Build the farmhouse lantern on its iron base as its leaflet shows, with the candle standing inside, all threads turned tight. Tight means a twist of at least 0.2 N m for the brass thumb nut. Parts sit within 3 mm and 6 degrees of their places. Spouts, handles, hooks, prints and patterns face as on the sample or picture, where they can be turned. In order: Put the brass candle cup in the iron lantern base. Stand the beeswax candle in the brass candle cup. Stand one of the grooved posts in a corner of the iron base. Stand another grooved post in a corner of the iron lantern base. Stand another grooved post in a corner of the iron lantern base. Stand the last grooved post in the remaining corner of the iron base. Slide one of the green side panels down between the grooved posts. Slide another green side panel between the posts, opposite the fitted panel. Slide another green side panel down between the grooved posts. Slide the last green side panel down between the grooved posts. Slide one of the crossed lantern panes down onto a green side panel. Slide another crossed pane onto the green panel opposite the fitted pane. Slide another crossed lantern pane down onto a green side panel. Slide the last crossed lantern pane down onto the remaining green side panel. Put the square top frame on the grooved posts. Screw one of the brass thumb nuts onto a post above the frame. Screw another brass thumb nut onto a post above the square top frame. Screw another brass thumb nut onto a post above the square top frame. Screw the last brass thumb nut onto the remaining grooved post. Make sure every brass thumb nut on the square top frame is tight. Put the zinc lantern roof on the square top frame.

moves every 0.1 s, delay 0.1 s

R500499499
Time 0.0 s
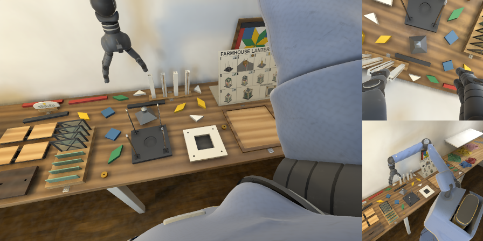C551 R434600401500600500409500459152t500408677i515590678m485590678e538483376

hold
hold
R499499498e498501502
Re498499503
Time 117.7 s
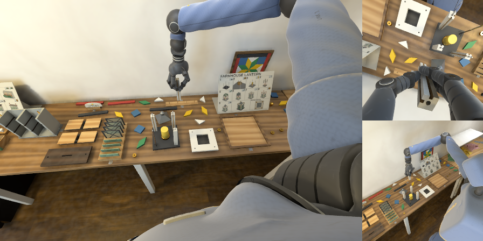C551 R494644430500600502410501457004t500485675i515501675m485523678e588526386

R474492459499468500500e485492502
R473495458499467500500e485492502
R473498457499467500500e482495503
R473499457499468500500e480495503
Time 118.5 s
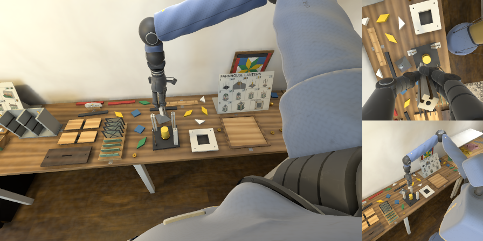C551 R473642396500600501482501402004t500485675i515501675m485523678e573516387

R474500458499469500500e473495502
R476501461499471500500e472495501
R480503468499476500500e476498501
R487507479499484500500
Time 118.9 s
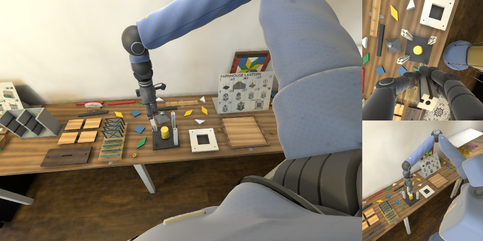C551 R461643377500600501534501406004t500485675i515501675m485523678e560513388

R494507489500492500500t500513494i500497499m500482493
R498503495t500510496i500500501m500484494
hold
Ri500499499
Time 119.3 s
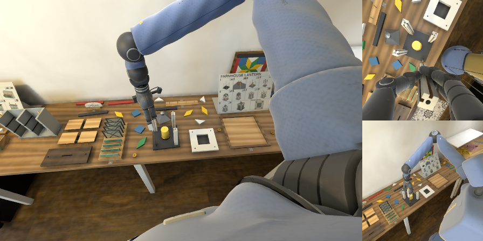C551 R458646373500600501544501410005t500485676i515501676m485523678e554514388

hold
hold
R499500499499499500500
R500502500497498499500
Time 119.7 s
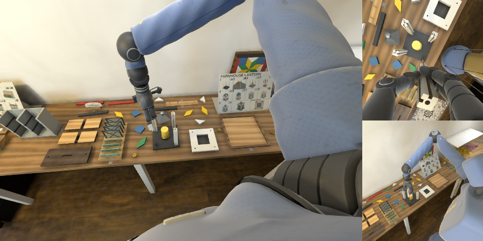C551 R458646373500600501544501410005t500485676i515501676m485523678e554514389

R501503502497498499500
R501503502497498499500
R501503501496497499500
R500504500
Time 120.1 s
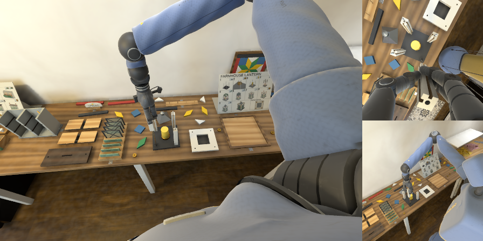C551 R459647374502600497547496412005t500485676i515501676m485523678e555515389

R499504500
R499504498
R500504498
R500504499
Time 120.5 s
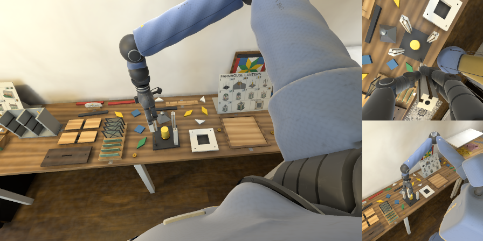C551 R459650374502600494549494413005t500485676i515501676m485523678e554517389

R500504499
R499504498
hold
hold
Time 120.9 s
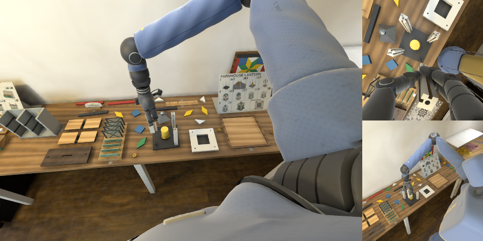C551 R459652374502600494548494413005t500485676i515501676m485523678e554519390

hold
R500511498500499500500
R500524499
R500535499500498500500t500510496i500500501e491522504
